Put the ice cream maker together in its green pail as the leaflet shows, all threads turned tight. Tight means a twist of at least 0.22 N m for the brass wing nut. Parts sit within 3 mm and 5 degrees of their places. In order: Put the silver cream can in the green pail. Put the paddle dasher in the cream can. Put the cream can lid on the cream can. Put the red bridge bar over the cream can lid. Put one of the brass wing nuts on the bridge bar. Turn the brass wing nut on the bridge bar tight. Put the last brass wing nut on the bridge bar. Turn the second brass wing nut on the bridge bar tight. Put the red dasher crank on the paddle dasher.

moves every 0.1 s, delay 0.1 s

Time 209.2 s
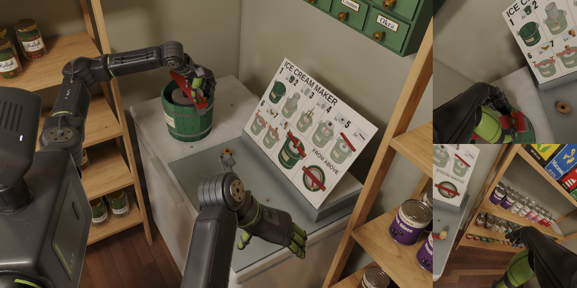C544 R529677360500600499600500507096t515488623i521606624m504606625r487607622l472604602e486649286 L490695518500600500429500430048t515487624i521424625m504422625r487422622l473420609e397662499

Li500508500
Li499509500
Li499510499
Li499511498
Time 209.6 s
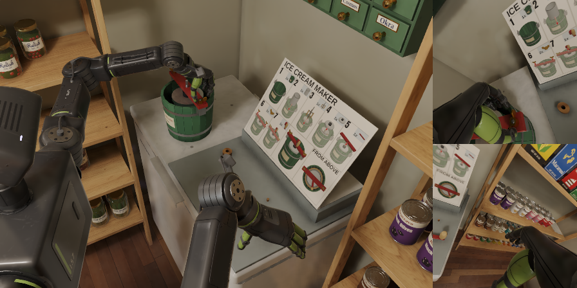C544 R529677360500600499600500507096t515488623i521606624m504606625r487607622l472604602e486649286 L490695518500600500429500429043t514487624i522435626m504422625r487422622l473420609e397662499

Li499512497
Li499511497
hold
hold
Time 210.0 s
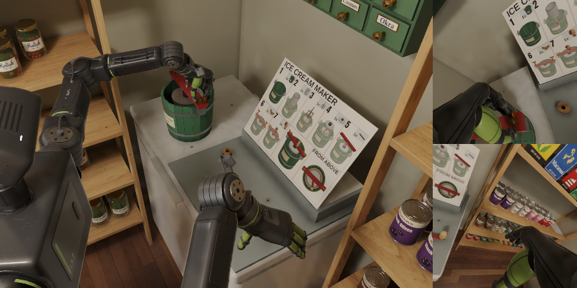C544 R529677360500600499600500507096t515488623i521606624m504606625r487607622l472604602e486649286 L490695518500600500429500429036t514487624i520449623m504422625r487422622l473420609e397662499

Li500501499
hold
hold
L502500497500520500500
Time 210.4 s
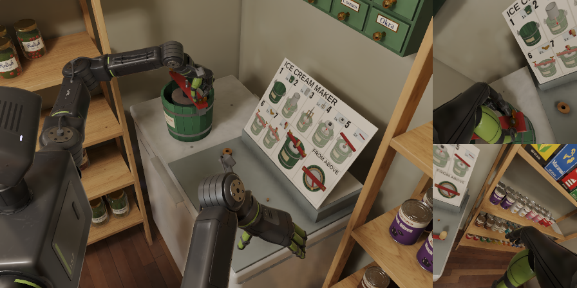C544 R529677360500600499600500507096t515488623i521606624m504606625r487607622l472604602e486649286 L490695518500600500429500429034t514487624i520453621m504422625r487422622l473420609e397662499

L505501494500539500500
L504500493500546500500
L502499492500547500500i501500500
L502499492500548500500i501501500
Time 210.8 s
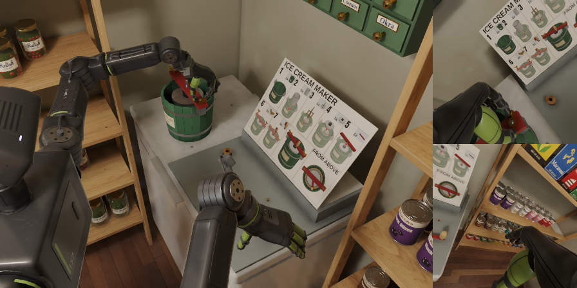C544 R529677360500600499600500507096t515488623i521606624m504606625r487607622l472604602e486649286 L492696517499600500406499467035t513487624i520452621m504422625r487422622l473420609e395661498

L501499491500548499500i501502500
L499499491499547499500
L497499491500544500500i499503499
L497499493500529500500
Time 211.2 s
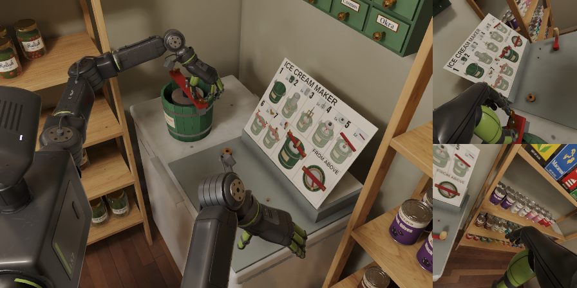C544 R529677360500600499600500507096t515488623i521606624m504606625r487607622l472604602e486649286 L492696514500600500406500535037t516489624i521452622m504422625r487422622l473420609e403663499

hold
L497499496500503500500i500500499
hold
Li501500499
